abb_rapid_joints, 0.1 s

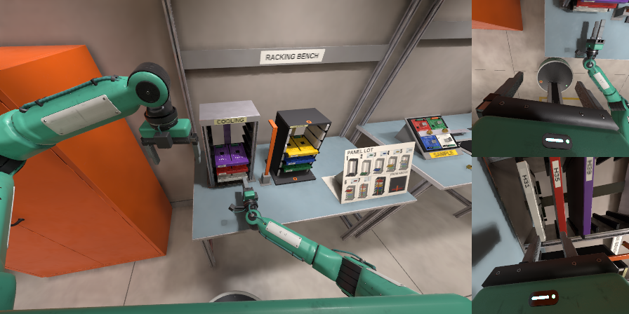R joints 22 20 -60 84 -72 -44 15, 660 -62 857, 99 14 0, 0 0 100, 42. L joints 94 42 -74 118 102 -105 78, 475 160 1211, 0 0 -100, 0 -100 0, 110. Torso joints 732. Base. Camera 138 -2 1529, 73 -2 -68, -3 -100 0
T_ROB_R: MoveAbsJ [21.5,19.7,-59.5,84.0,-72.2,-44.5,15.0], vmax, fine, tool0;
T_ROB_R: g_MoveTo 41.9;
T_ROB_L: MoveAbsJ [93.9,42.0,-73.6,118.2,101.8,-105.3,78.2], vmax, fine, tool0;
T_ROB_L: g_MoveTo 110.0;
Set_torso [732.1];
Set_base [0.0,0.0,0.0];

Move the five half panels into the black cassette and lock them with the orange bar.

T_ROB_R: MoveAbsJ [21.5,14.6,-60.7,79.8,-74.6,-45.9,15.2], vmax, fine, tool0;
